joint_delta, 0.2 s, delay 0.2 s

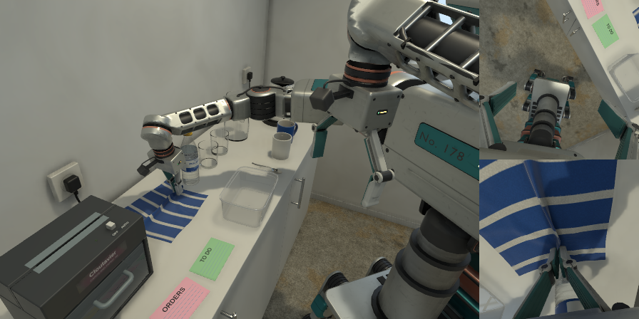R joints 87 38 -89 48 -137 117 -71, 660 -497 19, -16 -15 -98, 67 -74 0, 2. L joints 125 9 -83 91 -101 124 -136, 418 -13 349, 0 0 -100, 0 -100 0, 144. Torso joints 252. Camera 745 336 656, -30 -80 -53, -94 33 3

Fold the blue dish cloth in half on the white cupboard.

R495511503514501495506498 L501499499498500500499500
